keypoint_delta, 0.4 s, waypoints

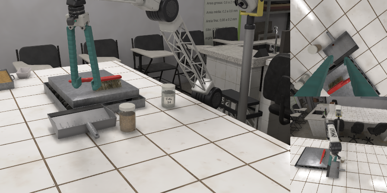R -261 420 1401, 3 99 16, -96 -2 29, 64. Camera 609, 0 33 94, 100 1 0

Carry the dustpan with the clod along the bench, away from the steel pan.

R533556397486495558481497484
